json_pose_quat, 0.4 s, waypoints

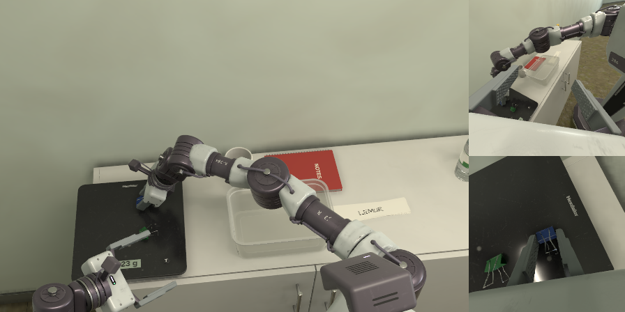R 792 -151 41, 45 23 -86, 54 -84 6, 33. L 466 85 381, -17 -93 -32, -86 30 -41, 104. Camera -62 480 1485, 40 -49 -77, -78 -63 -1
{"right": {"position": [0.792, -0.151, 0.041], "rotation": [0.045, -0.923, -0.282, -0.258], "gripper": 0.033}, "left": {"position": [0.466, 0.085, 0.381], "rotation": [0.353, 0.367, -0.726, 0.463], "gripper": 0.104}}

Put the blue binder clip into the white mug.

{"right": {"rotation": [0.045, -0.923, -0.281, -0.259], "gripper": 0.000}}
